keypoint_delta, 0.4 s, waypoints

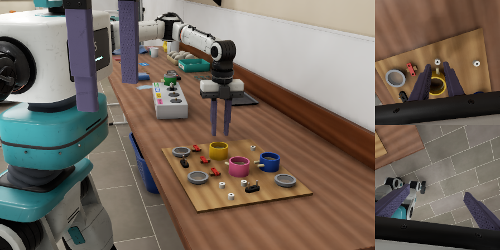R -101 139 515, 0 100 0, -23 0 -97, 128. L 111 461 1172, 0 100 0, 99 0 13, 28. Base. Camera 531, 0 35 94, 100 -1 0

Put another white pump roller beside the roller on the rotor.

R500500500 L500548500500499500500499500 B500500500
